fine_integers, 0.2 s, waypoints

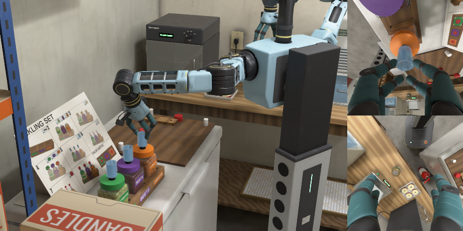R 347 -219 358, 0 0 -100, 0 100 0, 112, tips 19 -66 131, 19 66 131, -19 66 131, -19 -66 131. L 95 601 203, 11 -39 -91, 96 27 0, 28, tips 19 22 131, 19 -22 131, -19 -10 127, -19 10 127. Base. Camera -1202 1355 905, 76 -51 -40, -56 -83 0
34668,-21871,35849,-11,-31413,-20,11170,1857,-6586,13115,1857,6570,13121,-1857,6570,13121,-1857,-6570,13121,9481,60072,20293,16873,22177,-3509,2820,1872,2212,13078,1857,-2228,13063,-1857,-978,12736,-1857,981,12733,0,0,0

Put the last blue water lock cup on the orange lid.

34676,-21864,35843,-10,-31407,2,11170,1857,-6583,13117,1857,6567,13123,-1857,6567,13123,-1857,-6567,13123,9496,60068,20180,16872,22178,-3508,3261,1872,2512,13078,1857,-2528,13063,-1857,-1278,12736,-1857,1281,12733,-3,7,-2
